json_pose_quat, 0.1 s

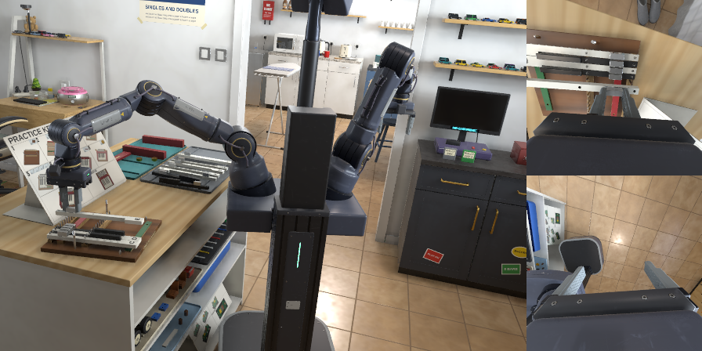R 285 -425 1109, 0 0 -100, 0 -100 0, 110. L -223 684 953, 0 -1 -100, 15 99 -1, 27. Base. Camera -1444 238 1544, 93 -8 -35, -6 -100 8
{"right": {"position": [0.285, -0.425, 1.109], "rotation": [0.000, -1.000, 0.000, 0.000], "gripper": 0.110}, "left": {"position": [-0.223, 0.684, 0.953], "rotation": [0.001, -0.073, -0.997, 0.003], "gripper": 0.027}, "base": [0.000, 0.000, 0.000]}

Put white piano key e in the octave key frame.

{"left": {"position": [-0.224, 0.685, 0.941], "rotation": [0.003, -0.073, -0.997, 0.002], "gripper": 0.000}}
